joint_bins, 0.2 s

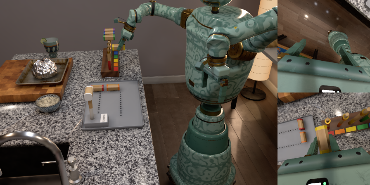R joints 99 73 -87 127 99 -102 102, 459 -343 204, 48 -14 -87, -27 -96 0, 34. L joints 18 135 -13 127 153 -82 41, 297 402 273, 0 0 -100, 0 -100 0, 110. Torso joints 385. Base. Camera 870 1189 837, -28 -81 -52, -94 34 -2

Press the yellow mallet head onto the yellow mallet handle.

130 147 137 116 137 133 93 0 128 128 128 128 128 128 128 255 128 128 128 128
